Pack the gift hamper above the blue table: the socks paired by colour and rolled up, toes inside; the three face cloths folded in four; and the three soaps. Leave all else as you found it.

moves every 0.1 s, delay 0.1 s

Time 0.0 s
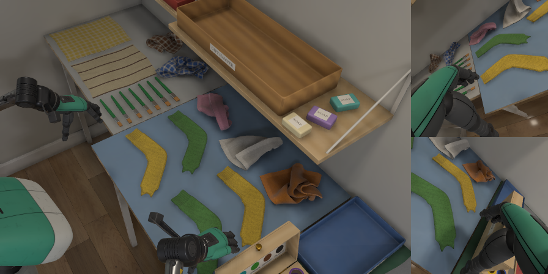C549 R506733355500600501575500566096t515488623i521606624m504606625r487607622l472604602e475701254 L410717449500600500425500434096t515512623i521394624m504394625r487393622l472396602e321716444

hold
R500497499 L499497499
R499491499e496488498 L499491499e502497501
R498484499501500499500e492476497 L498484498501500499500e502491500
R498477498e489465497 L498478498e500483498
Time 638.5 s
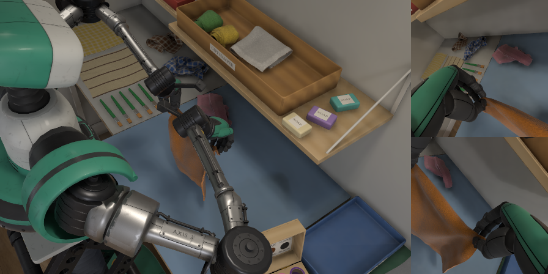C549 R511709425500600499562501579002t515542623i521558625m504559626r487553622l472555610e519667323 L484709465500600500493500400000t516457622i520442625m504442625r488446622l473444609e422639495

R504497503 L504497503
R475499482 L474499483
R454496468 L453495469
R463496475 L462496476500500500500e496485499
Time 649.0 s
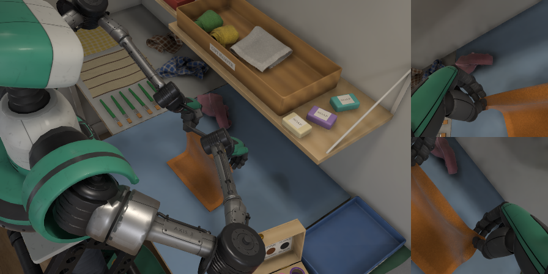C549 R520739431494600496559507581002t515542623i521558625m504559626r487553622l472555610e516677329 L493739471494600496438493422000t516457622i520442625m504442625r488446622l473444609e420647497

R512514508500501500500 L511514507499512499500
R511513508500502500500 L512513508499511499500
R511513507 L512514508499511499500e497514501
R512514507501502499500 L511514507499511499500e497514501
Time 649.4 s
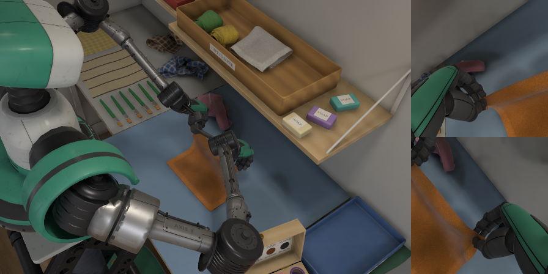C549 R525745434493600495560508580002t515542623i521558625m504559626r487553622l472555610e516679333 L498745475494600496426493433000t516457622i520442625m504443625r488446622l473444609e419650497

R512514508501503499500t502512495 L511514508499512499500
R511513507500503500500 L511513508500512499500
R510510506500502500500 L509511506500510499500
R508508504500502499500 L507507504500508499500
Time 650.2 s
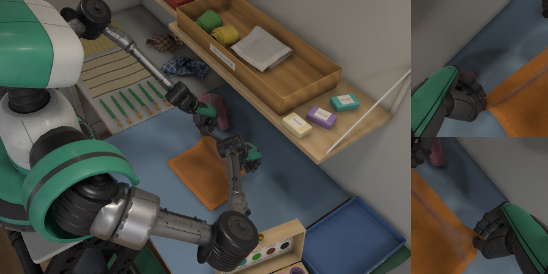C549 R531753438494600496564507577002t514542623i521558625m504559626r487553622l472555610e515682338 L504753479494600497413493452000t517457622i520442625m504443624r488446622l473444609e420654497

hold
R498497497501500499500 L497498497500500499500
R494495495502500497500 L493496494501500498500
R490493492503499495500 L489494490503500496500
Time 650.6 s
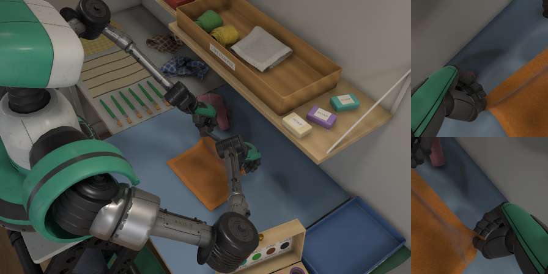C549 R531752437496600498564504577002t514542623i521558625m504559626r487553622l472555610e515682336 L503752478496600497413495452000t517457622i520442625m504443624r488446622l473444609e419654497

R488493489504499494500e500497483 L486494488504500494500
R488494489505499494500 L485495486505499493500
R488496489505499493500 L486497487505499493500e492504503
R488499489505499493500 L486499487505500493500
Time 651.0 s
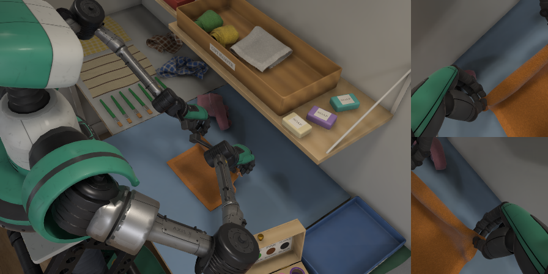C549 R526750433506600504563493578002t514542622i521558625m504559626r487553622l472555610e514682329 L497750473505600504413507451000t517457622i520442625m504443624r488446622l473444609e414656499

R488502489506499493500 L486502487505500492500
R487505489506499492500 L485505487505500492500
R487508489506500491500 L486507487506500491500e492521499
R488510490507500491500 L487510488507499491500e491526498
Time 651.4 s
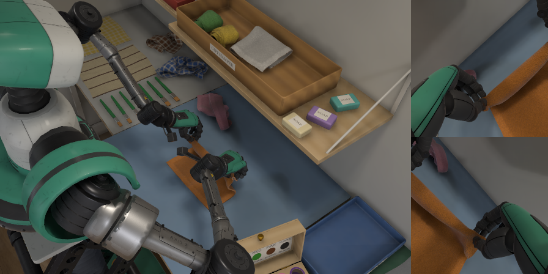C549 R521751429517598513560479577002t514542622i521558625m504559626r487553622l472555610e510685322 L492751468517598512415521452000t517457622i520442625m504443624r488446622l473444609e411662499

R489512490507500492500 L487512489507499491500
R490513491506500492500 L488513490506500492500
R491513492506500492500 L490513491506501493500
R492515493506500492500 L491515492506501493500e497522493
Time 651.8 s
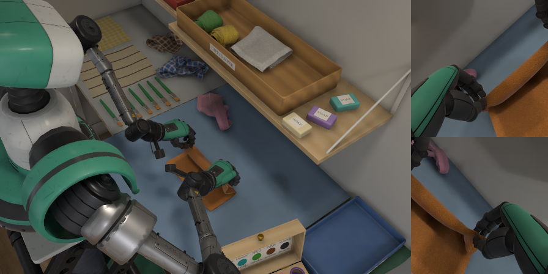C549 R517756425529593522557465575002t514543622i521559625m504560626r487553622l472555610e505690317 L488756464528593522418535454000t517456622i520442625m504443625r488446622l473444609e410672497

R492516494506501493500 L492516492505500493500e494526492
R493514496505501495500 L493514494504500494500e495521492
R495510497504500496500 L496510497503500495500
R498505498 L498505499
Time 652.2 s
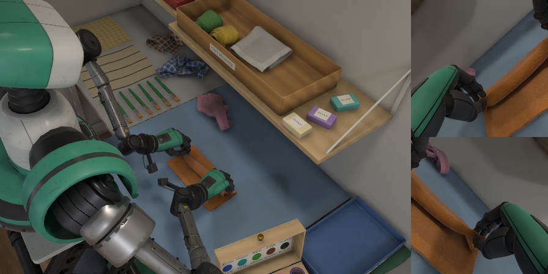C549 R515762423536589528554455571002t514543622i521559625m504560626r487553622l472555610e501695315 L485762462537589528422545457000t516456622i520442625m504442625r488446622l473444609e408680494

hold
hold
R500500500 L499501499
R500501500 L497502498
R500502500 L495502497
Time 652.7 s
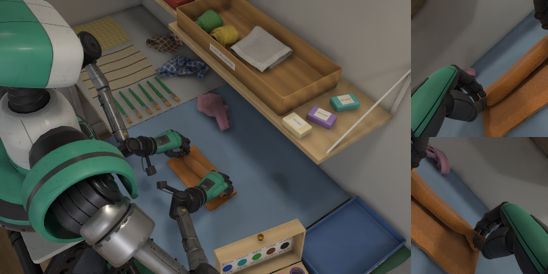C549 R515763423537589529554455571002t514543622i521559625m504560626r487553622l472555610e501695315 L485763462537589528422546457000t516456622i520441625m504442625r488446622l473444609e408681494

R500502499t502511496 L495502497t500491497
R499501499t502507498i500493498r500501500l500501500 L497501498t500493498i500507498m500502499
Rt501497501i500498499m500498498r500506500l500505500 L498500499t500494498
Rt501490502i500502500m500502499r500509500l499508500 Lt499498499i500505498m500500499r500498500l499498500
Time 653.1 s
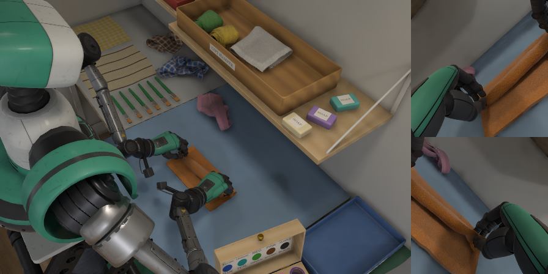C549 R515763423537589529554455571002t514542622i521559626m504560626r487554622l472556610e501695315 L483764461537589528422546457000t517456622i521441625m504442625r488446622l473444609e407681494

Rt501489502i500503500l500506500 Lt499506501i500501499m500498500r500494500l499494500
Rt500491501l500505500 Lt499511502i500498500m500497501r500492500l500492500
Rt500497501 Lt499511502i500497500m500497501
hold
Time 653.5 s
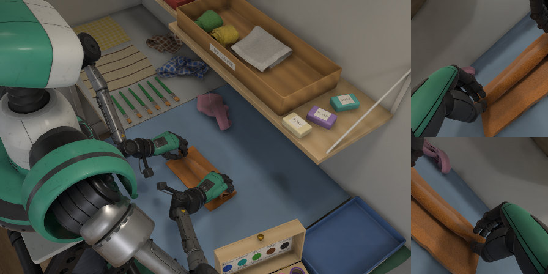C549 R515763423537589529554455571016t515531624i521562626m504562625r487562622l472564610e501695315 L483764461537589528422546457009t516464624i521440625m504440625r488439622l472437609e407681494

Rt500499500i500502500m500503500r500503500l500503500 L500499499t500504500i500497500m500498500r500498500l500498500
R499498499t500497500i500503500m500504500r500504500l500503500 L499498499t500504500i500496500m500496500r500496500l500496500
R498497498t500499500i500501500m500502500r500502500l500501500 L498498498t500502500i500497500m500497500r500497500l500497500
R496496498t500495500i500506500m500505500r500505500l500505500 L496496498t500506500i500494500m500494500r500494500l500494500
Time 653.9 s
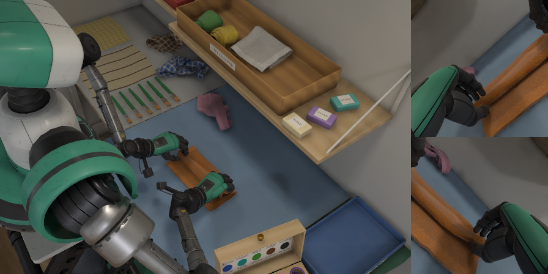C549 R514763423537589529554455571020t515529625i521564626m504565625r487565622l472567610e501695315 L483763460537589528422546457019t515470624i521436625m504436625r488435622l473433609e407681494

R495495497t500498500i500502500m500501500r500502500l500502500 L495495497t500503500i500497500m500497500r500497500l500497500
R494493496t500493500i500507500m500506500r500506500l500506500 L494493496t500507500i500494500m500494500r500494500l500494500
R493491496t500499500i500501500m500501500r500501500l500501500 L493491496t500503500i500498500m500497500r500498500l500498500
R492488495t500494500i500506500m500506500r500506500l500506500 L492488494t500506500i500495500m500494500r500495500l500495500
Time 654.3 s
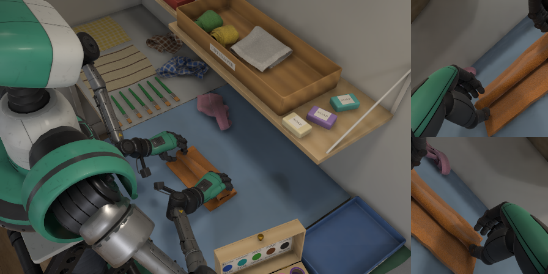C549 R513761421537589529554455571027t515526625i521568626m504568625r487569622l472570610e500694314 L481761459537589528422546457028t515475624i521431625m504432625r488431622l473429609e406681494

R492486494t500499500i500501500m500501500r500501500l500501499 L492485493t500503500i500498500m500498500r500498500l500498500e498494504
R492484494t500494500i500506500m500506500r500506500l500506499 L492483494t500505500i500495500m500495500r500495500l500495500e498493504
R493483495t500499500i500501500m500501500r500501500l500501500 L493483497t500502500i500497500m500498500r500497500l500497500e495492505
R496482495499500503500t500496500i500504500m500504500r500504500l500504500 L495483501498501502500t500503500i500497500m500497500r500497500l500497500e491487508
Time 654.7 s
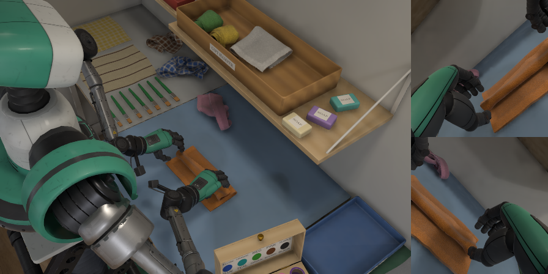C549 R509755419537589529554455571038t515521625i521574626m504574625r487574622l473576609e501692310 L477754456537589528422546457040t515481624i521426625m504425625r488425622l473423609e404678496

R500482495499499506500 L497482505496503504500e486482511
R505482493498499508500 L498482510494503505500e476481512
R507482491498499509500 L498482513494503505500e470483511
R507484491499500508500 L499484513495503503500
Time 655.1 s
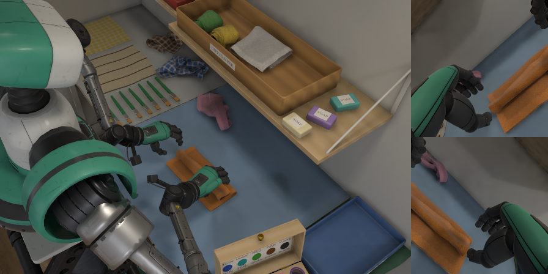C549 R509748417530591528556460572043t515518625i521576626m504576625r487577622l473578609e503687307 L476748458533592522419540457044t515483624i521424625m504424625r488423622l473421609e398673500

R505489493499500506500 L499488510496502502500
R503493497 L500493505
R501498499
L500500500
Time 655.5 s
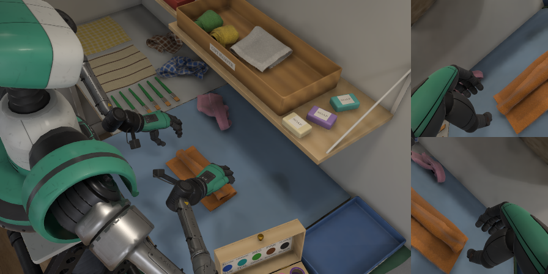C549 R511743414522594526559466573044t515518625i521577626m504576625r487577622l473579609e504681303 L475743462531594516416534458044t515483624i521424625m504424625r488423622l473421609e390667502

hold
R500500501t500498500i500501500m500501500r500501500l500501500 L500500500500501501500t500503500i500497500m500498500r500497500l500497500
R501502505498498501500t500497500i500502500m500503500r500503500l500503500 L504502499499502503500
R502504510496497503500t500499500i500501500m500501500r500501500l500501500 L508504499498504505500m500498500
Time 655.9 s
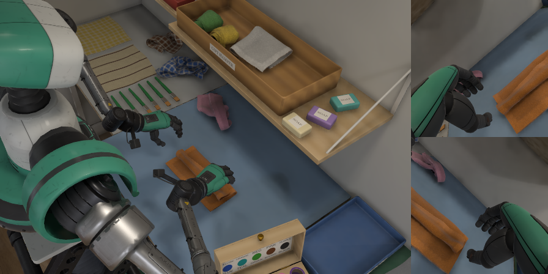C549 R511744415521594526559467574046t515516625i521577626m504577625r487578622l473580609e505681304 L476744462529595515415533458048t515485624i521422625m504422625r488421622l472419609e391667502

R504507516493495505500t500494500i500506500m500506500r500506500l500504500 L513507497497506508500t500506500i500494500m500494500r500494500l501497500
R505510520491493506500t500498500i500502500m500501500r500501500l500502500e513499524 L516510497497508510500t500502500i500498500m500497500r500498500l500498500
R505511521490492507500t500493500i500506500m500506500r500506499l500507500 L517511497497509511500t500507500i500494500m500493500r500494500l500493500
R504510519489492506500t500498500i500502500m500502500r500502499l500503500 L515511497496509512500t500502500i500498500m500498500r500498500l500497500
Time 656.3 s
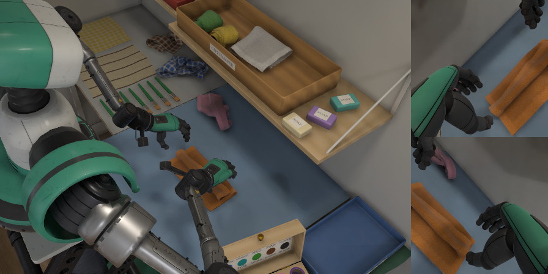C549 R512747421513598517555479581053t515513625i521581626m504581625r487581622l473583609e508682310 L481747461519598509409521465055t515488624i521418625m504418625r488417622l473416609e395665502

R503511516489492506500t500493500i500507500m500507500r500507500l500506500 L513511497496509512500t500507500i500493500m500494500r500493499l500494499
R503511513490493507500t501497500i500502500m500503500r500503500l500502500 L511510498496509511500t501502500i500498500m500499500r500498499l500499500
R503511510490493507500t501493500i500507500m500507500r500507500l500505499 L509511499496509511500t501506500i500494500m500494500r500494500l500497500
R502511507491493506500t500489500i500510500m500511500r500511500l500508497 L507511500497508511500t500510500i500490500m500490500r500490500l500493498
